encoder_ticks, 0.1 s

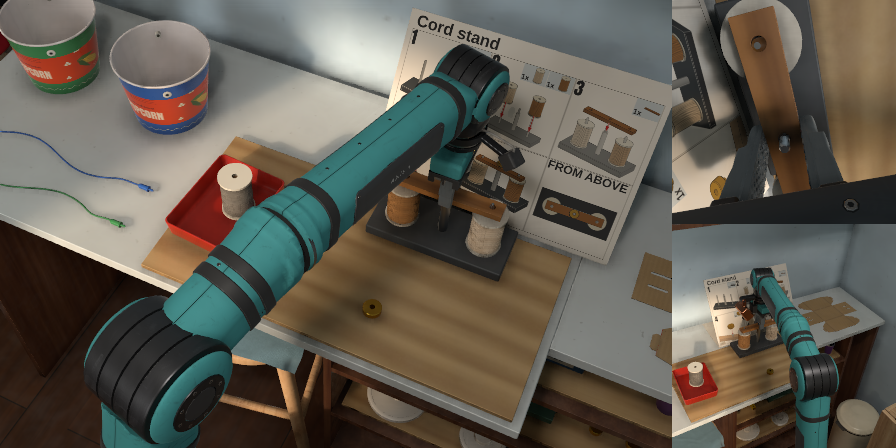R joints -6 11 83 0 85 -105, 774 69 127, 0 0 -100, -94 -35 0, 27. Camera 73 -390 1123, 42 43 -80, 72 -70 1
1985,2178,2996,2049,3014,852,27

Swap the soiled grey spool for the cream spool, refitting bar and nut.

1985,2178,2998,2049,3012,852,46
